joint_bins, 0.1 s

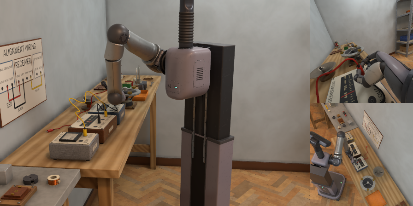R joints 124 -8 -12 135 127 57 68, 199 -369 980, 0 -91 -42, -99 -5 11, 3, tips 15 28 91, 16 48 92, 5 38 52, -8 36 47. Torso joints 812. Base. Camera 1118 1075 1418, -62 -74 -26, -77 64 0

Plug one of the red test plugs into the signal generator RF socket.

126 130 125 123 127 129 125 0 128 128 128 128 128 128 128 128 128 128 128 128 128 128 128 128
